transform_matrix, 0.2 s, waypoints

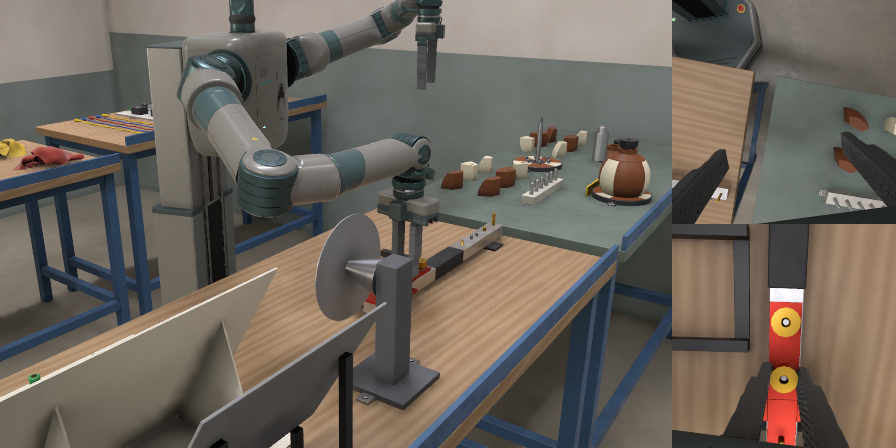R 542 -268 62, 0 0 -100, 90 -43 0, 29. L 447 376 370, 0 0 -100, 0 100 0, 128. Base. Camera 830 -1605 648, -30 89 -33, 95 31 -1
right matrix: 0.431 0.902 -0.003 0.542 0.902 -0.431 -0.002 -0.268 -0.004 -0.002 -1.000 0.062; gripper: 0.029
left matrix: -1.000 0.000 -0.002 0.447 0.000 1.000 0.000 0.376 0.002 0.000 -1.000 0.370; gripper: 0.128
base: 0.000 0.000 0.000

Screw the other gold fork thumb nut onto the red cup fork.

right matrix: 0.853 0.522 -0.005 0.542 0.522 -0.853 -0.001 -0.268 -0.005 -0.002 -1.000 0.062; gripper: 0.000
left matrix: -1.000 0.000 -0.002 0.446 0.000 1.000 0.000 0.376 0.002 0.000 -1.000 0.370
